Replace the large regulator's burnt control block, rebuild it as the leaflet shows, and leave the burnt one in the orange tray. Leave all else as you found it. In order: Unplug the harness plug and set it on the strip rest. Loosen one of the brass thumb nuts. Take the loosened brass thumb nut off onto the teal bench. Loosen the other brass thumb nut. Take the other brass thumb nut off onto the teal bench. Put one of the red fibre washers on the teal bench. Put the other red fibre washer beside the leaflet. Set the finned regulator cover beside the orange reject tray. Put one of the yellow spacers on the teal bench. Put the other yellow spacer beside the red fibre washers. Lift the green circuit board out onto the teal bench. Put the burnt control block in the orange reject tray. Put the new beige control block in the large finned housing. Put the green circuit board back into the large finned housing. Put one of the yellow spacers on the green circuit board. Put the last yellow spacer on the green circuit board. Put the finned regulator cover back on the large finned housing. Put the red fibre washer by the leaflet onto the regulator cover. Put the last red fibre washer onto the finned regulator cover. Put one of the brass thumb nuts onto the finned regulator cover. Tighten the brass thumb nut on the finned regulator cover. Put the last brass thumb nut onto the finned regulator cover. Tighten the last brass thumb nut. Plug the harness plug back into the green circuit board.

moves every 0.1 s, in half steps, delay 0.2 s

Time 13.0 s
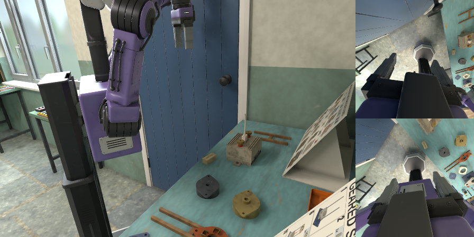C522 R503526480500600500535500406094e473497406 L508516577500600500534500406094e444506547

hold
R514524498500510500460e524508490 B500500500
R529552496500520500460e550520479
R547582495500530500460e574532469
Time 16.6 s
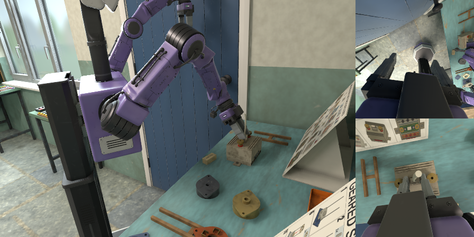C522 R559616465547582467443500418033e503517426 L508516578500600500534500406094e444506547

hold
hold
hold
hold
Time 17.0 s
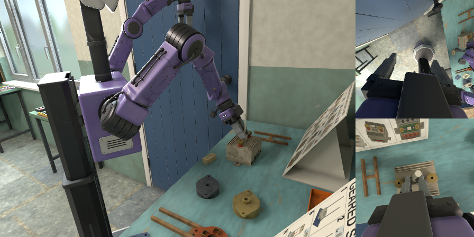C522 R559616465547582467443500418022e503517426 L508516578500600500534500406094e444506547

hold
R500480500
R500462500
R500440502
R499434504e480478483
R504444515500494498500e488486486
R513454532500484500500e497496491
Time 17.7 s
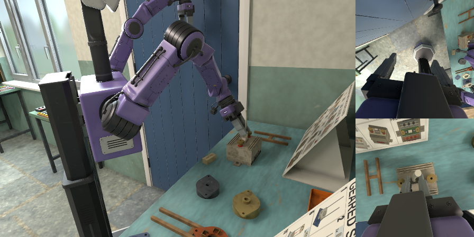C522 R559610465546582467443500418022e501515424 L508516578500600500534500406094e444506547

R524470565500466500500e510508504
R532484592500450500500e522524512
R535494611500442500500e532536517
R538498619500438498500e535542520
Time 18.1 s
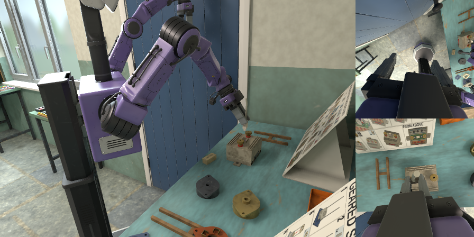C522 R561601471550582472452500413022e500513422 L508516577500600500534500406094e444506547

R538500621502436498500e537546522
R538502621502436498500e537552522
R536504619502436498500e537558524
R533510614502438498500e534564526
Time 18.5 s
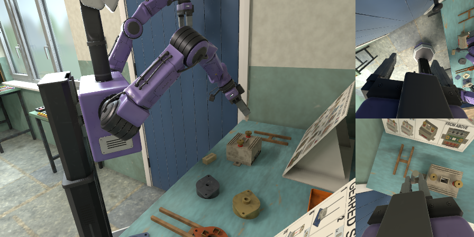C522 R568600493557582493489499401022e506521427 L508516578500600500534500406094e444506547

R526530591502450498500
R518556564502466498500
R509586534
R502604514500492500500e514550525
